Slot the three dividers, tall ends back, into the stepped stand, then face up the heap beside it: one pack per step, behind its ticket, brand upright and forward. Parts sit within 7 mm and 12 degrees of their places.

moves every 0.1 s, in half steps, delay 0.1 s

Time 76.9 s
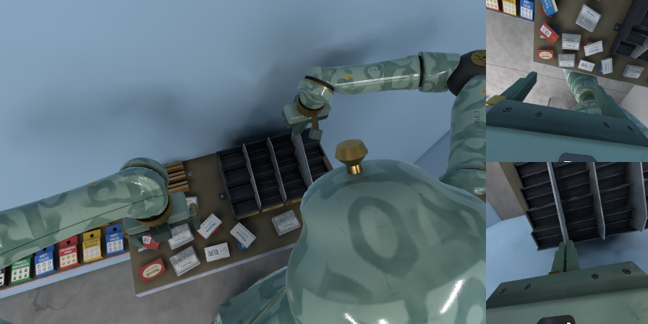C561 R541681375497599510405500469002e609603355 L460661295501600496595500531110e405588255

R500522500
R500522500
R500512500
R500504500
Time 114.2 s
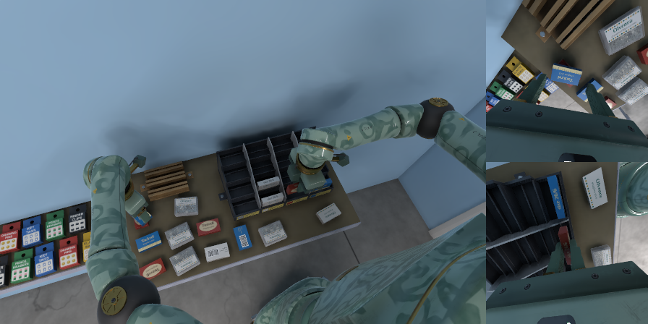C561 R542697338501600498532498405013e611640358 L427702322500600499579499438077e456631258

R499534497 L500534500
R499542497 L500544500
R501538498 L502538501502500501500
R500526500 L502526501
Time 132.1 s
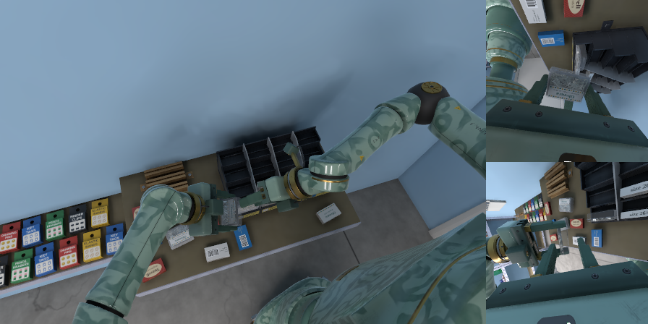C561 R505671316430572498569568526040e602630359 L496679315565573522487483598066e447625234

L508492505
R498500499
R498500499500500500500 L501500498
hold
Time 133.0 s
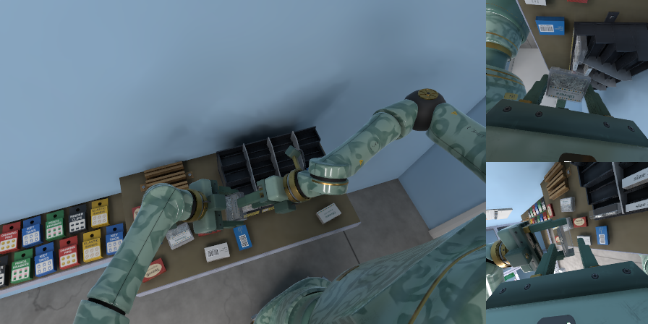C561 R502673315430572500570568523040e599633357 L497678316566571523484484597066e447625234

R484514499e486502496
R496504500500500500479
hold
hold
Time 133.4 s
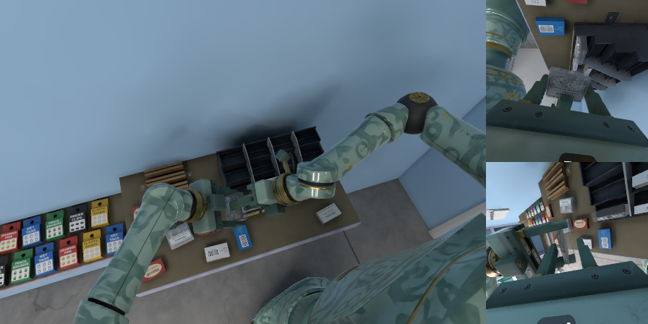C561 R499676315431572499570568523021e597633356 L497678316566571523484484597066e447626234

R503500499500500500496
L500500500498500499517
hold
L500498500500500500500
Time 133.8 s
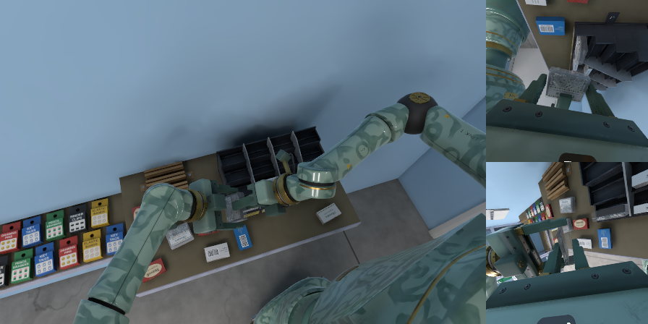C561 R499676315431572499570568523021e597633356 L497678316567571522484485597083e447626234

hold
L499498497
L493492496
L487486494
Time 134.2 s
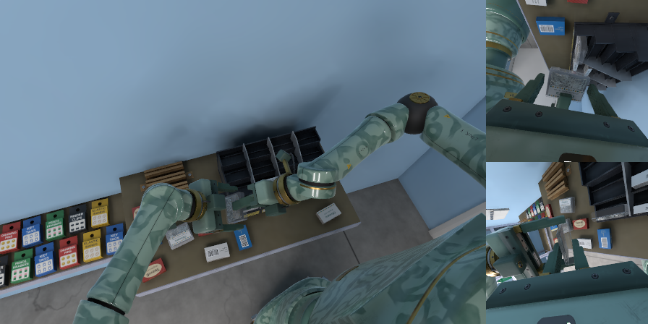C561 R499676315431572499570567523021e597633356 L496678316567571523484484597083e446625234

R499500502504498498500 L481478493
R500502504509492494500 L476478490502502501500
R502506513520478487500 L467494484505508510500
R502512523533464478500 L455516474510520522495
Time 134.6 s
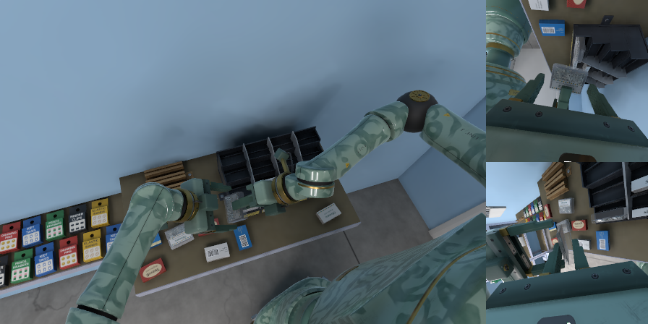C561 R499677317434575500571562533021e595629357 L491675313565573522487482597083e446623231

R504520531543446465500 L426542456516538538500
R505524538547432459500 L396562440523556554500
R506524544545420455500 L376572427521570565500
R509522543538412453500 L370574424515578566500
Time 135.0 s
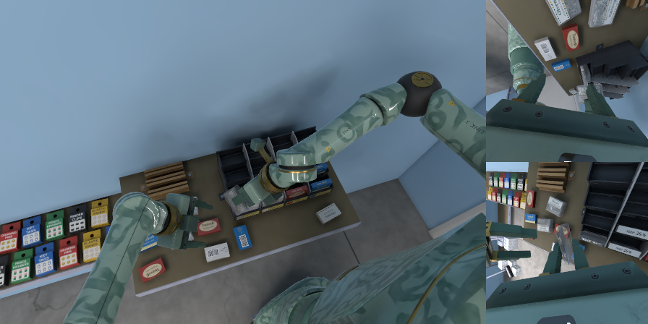C561 R499682325457590501555526579021e587614355 L471686302542590513532472591078e445623224

R509522543531408453500 L369574423508582564500
R509522543523406455500 L376570427499580558500e501500475
R507518538514410459500 L398554441495566546500
R507514530507422466500 L428536460494548532500
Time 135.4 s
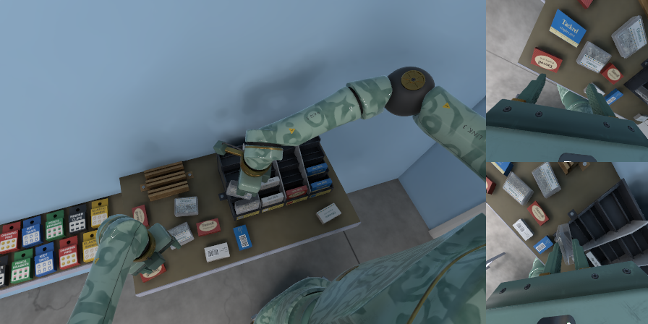C561 R501687334489599499497501600021e575608347 L446700287508600500582493557078e446623218

R505510522502444478500 L463520477496526518500
R505506515501466487500
R503502507501484494500
hold
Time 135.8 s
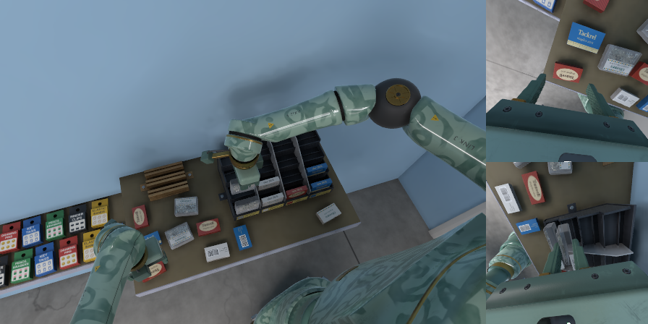C561 R502688338501600498469502595021e569609342 L441703284500600498588501547078e446624217

L500500500
hold
hold
hold
R502508501503500499500 L502510501503500499500
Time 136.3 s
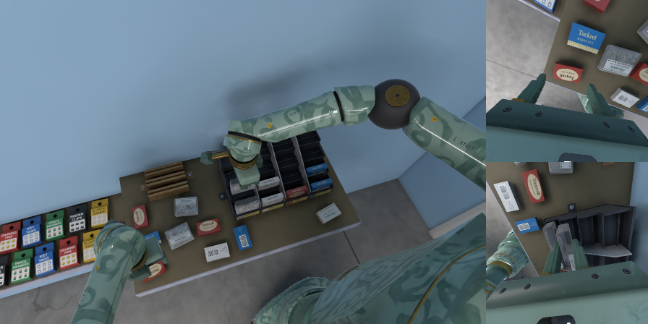C561 R501688338501600498469502595021e569609342 L441703284500600498588501547078e446624217

R502518504 L500526504504500500500
R502532504503500499500 L500544504506500501500
R502538504 L501552503
R501534503 L500546500
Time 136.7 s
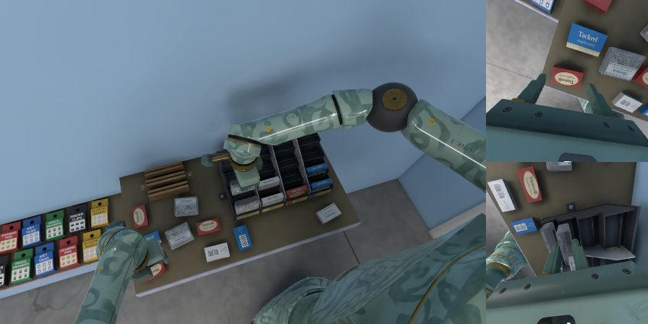C561 R502693339502600500469500595021e569612341 L441710285499600501588500548078e446627218

R500524500 L500534500
L501518498
R501502498
hold
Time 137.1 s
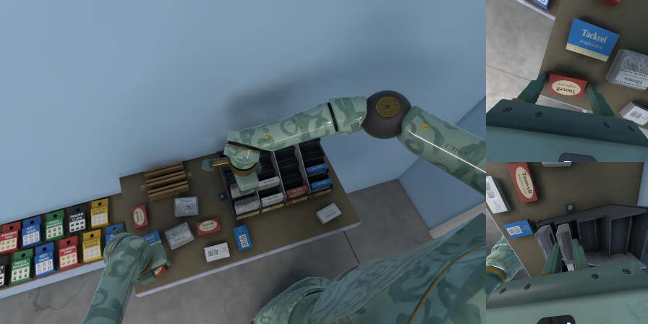C561 R502697339501600501469500595021e568614340 L440716285499600501588500547078e447630220

hold
R501502498500500500510 L500498500500498500483
hold
L500500500500500500500
L501500498500500500497
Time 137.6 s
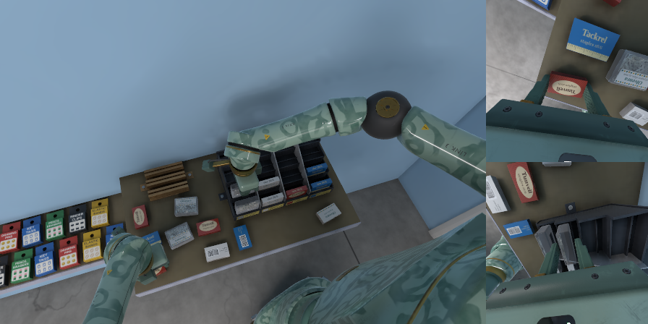C561 R502698339501600501469500595031e568615340 L440716285499600501588500548063e447630219

hold
hold
R502492501 L502494501
R502482501 L502484501
R500470500500502500500 L500472500
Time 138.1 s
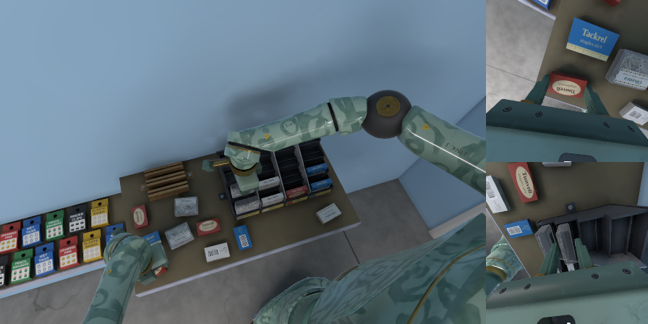C561 R502696339501600501469500595031e568613341 L441715285499600501588500548063e447629219

R501458498500504500500 L500462500
R501456494500512507500 L501466498
R501468487500528514500 L501480498
R500474477497550524500 L508488505500496496500
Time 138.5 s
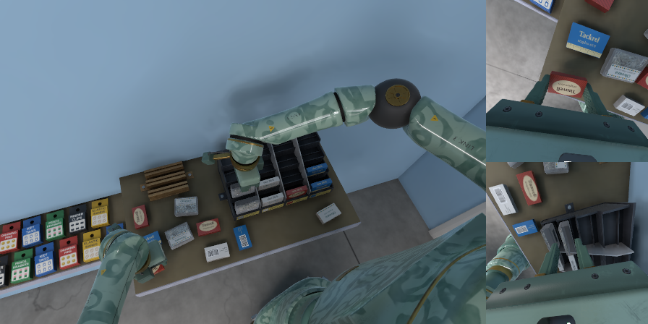C561 R502688338496600501479498598031e572608344 L441708284499600501588500548063e446626217

R502474466492572535500 L527484514502486489500
R502470459484586542500e564502549 L556470530504468479500
R502466454474592545500e566518546 L593452548504446463500
R503466453466592547500 L618436564501432449500
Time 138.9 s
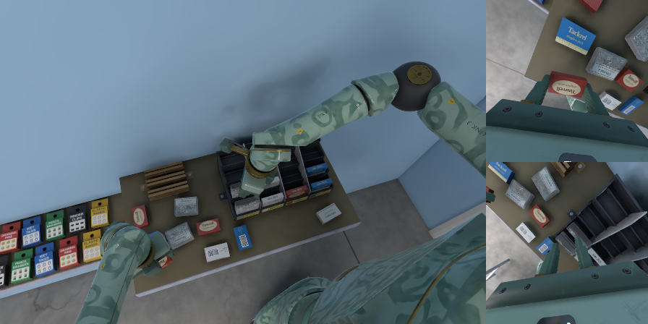C561 R502682329469595501535511593031e584608353 L452703291514599506573486567063e446626220

R503464453458588549500 L633426571496426441500
R504466455452580548500 L638422574487426438500
R503466457446574544500 L639420575480426433500
R504472463450558535500 L627426569478436437500
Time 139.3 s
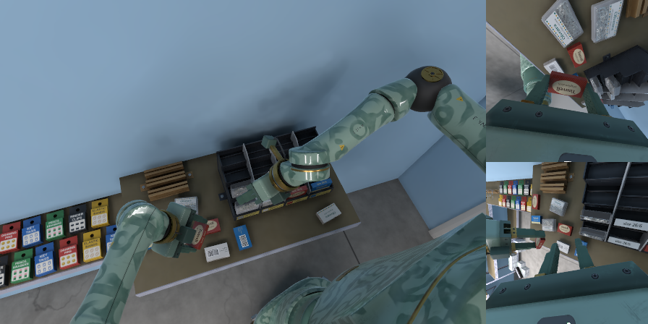C561 R503675319439579499569554549031e597621359 L480687306549586516518472594063e446625228

R504480472461540525500 L604438555477450446500e503500537
R502488482476524516500 L571456537482466461500
R500496493489512507500 L537476520491482480500
R499498497496504502500 L514492508498494492500
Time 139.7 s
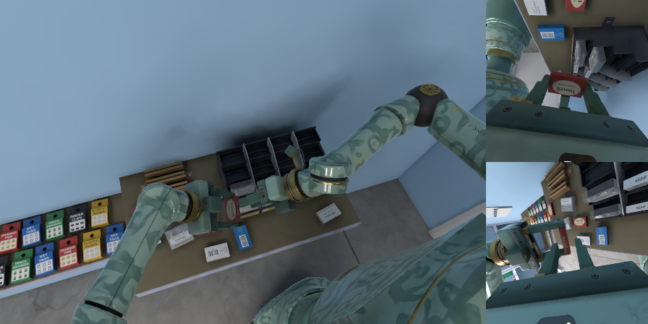C561 R503672315429570498568570522031e601630359 L496678315566572522485484598063e446625234

L503498502
hold
hold
R491512499504500498500
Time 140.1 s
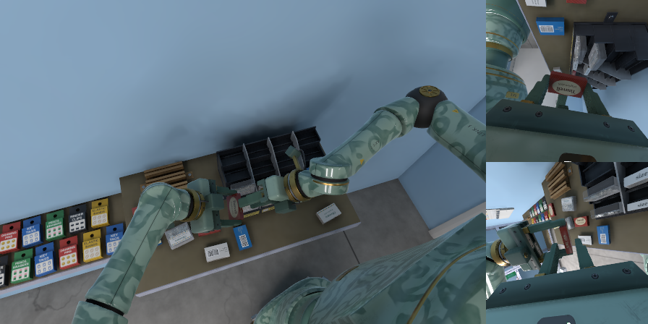C561 R503672315429570498568570522031e601630358 L496677316567571522485484597063e447626234

R478522498505500496500
R472526499
R474524500
R486516500
